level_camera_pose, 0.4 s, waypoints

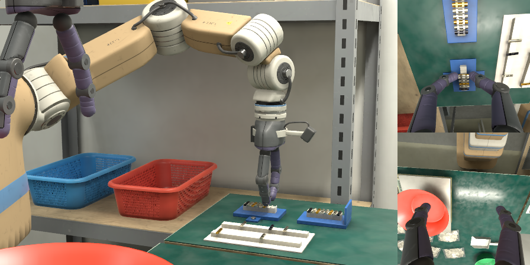R -150 80 612, 0 100 0, 36 0 93, 126, tips 0 -74 146, 0 74 147. L 133 314 1154, 0 100 0, -39 0 -92, 20, tips 0 18 146, 0 -18 146. Base. Camera 355, 0 16 99, 100 1 0
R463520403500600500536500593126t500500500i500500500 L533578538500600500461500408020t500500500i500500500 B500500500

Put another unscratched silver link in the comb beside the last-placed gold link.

L534579538500600500461500408005t500495499i500507498
